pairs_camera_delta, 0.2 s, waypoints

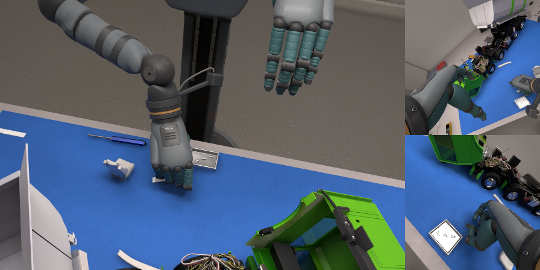R -35 83 893, 7 63 77, 16 76 -63, 10, tips 17 29 106, 18 65 108, 6 43 74, -10 40 66, -22 39 60. L 108 -114 649, -9 65 76, 17 -74 65, 96, tips 15 12 123, 21 -106 124, 4 -106 125, -13 -107 122, -28 -104 102. Camera 747, 9 -65 -76

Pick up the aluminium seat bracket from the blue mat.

R: position x=+1 y=+7 z=+9 rotation rx=+0.2 ry=-1.6 rz=-1.9 grip=+1 thumb thumb_x=+0 thumb_y=+0 thumb_z=+0 index index_x=+0 index_y=+0 index_z=+0 middle middle_x=+0 middle_y=+0 middle_z=+1 ring ring_x=+0 ring_y=+0 ring_z=+1 little little_x=+0 little_y=+0 little_z=+0 | L: rotation rx=-0.1 ry=+0.0 rz=+0.0
